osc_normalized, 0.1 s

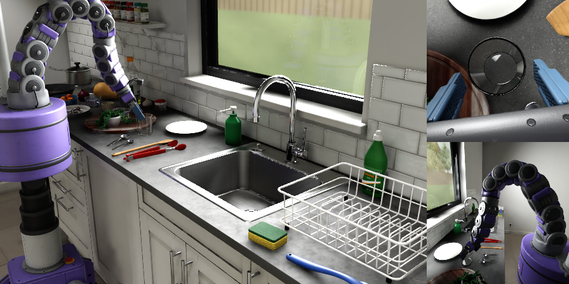R 512 30 1010, 47 -13 -87, -27 -96 -1, 94. Base. Camera -222 -1995 1613, 46 83 -33, 87 -49 -2

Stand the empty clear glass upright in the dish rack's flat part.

[0.016, -0.005, -0.029, 0.000, 0.000, 0.000, -1.00, 0.000, 0.000, 0.000]
